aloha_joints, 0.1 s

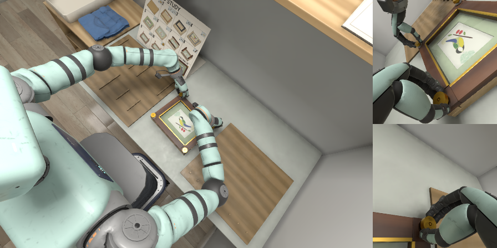R joints 49 32 -54 88 56 -114 132, 539 -171 55, -1 1 -100, 77 -64 -1, 17, tips 13 24 105, 20 53 105, 6 54 105. L joints 68 27 -70 49 131 -68 -54, 559 65 55, 0 -1 -100, 1 100 -1, 16, tips 14 -25 104, 20 -53 106, 5 -54 105. Torso joints 299. Base. Camera 183 -228 871, 31 18 -93, 68 -73 8
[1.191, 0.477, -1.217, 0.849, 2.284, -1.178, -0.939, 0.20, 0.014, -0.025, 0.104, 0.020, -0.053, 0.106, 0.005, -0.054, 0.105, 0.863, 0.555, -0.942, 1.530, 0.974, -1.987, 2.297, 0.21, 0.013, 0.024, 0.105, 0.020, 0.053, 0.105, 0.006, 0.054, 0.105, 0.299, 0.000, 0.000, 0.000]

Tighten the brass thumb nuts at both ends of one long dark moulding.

[1.189, 0.471, -1.216, 0.836, 2.285, -1.181, -0.945, 0.02, 0.013, -0.040, 0.099, 0.018, -0.044, 0.103, 0.005, -0.046, 0.102, 0.865, 0.409, -0.846, 1.377, 1.059, -2.287, 2.655, 0.03, 0.014, 0.039, 0.100, 0.018, 0.047, 0.103, 0.005, 0.048, 0.102, 0.301, 0.000, 0.000, 0.000]
